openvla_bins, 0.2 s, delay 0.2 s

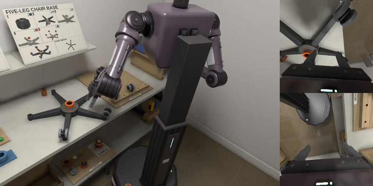R 253 -87 1530, -13 80 58, -64 -51 57, 110. L -309 55 1271, -47 82 32, 43 53 -73, 65. Base. Camera 961, 13 -80 -58

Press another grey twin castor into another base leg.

128 128 128 128 128 128 255 138 121 141 126 142 145 151 128 128 128
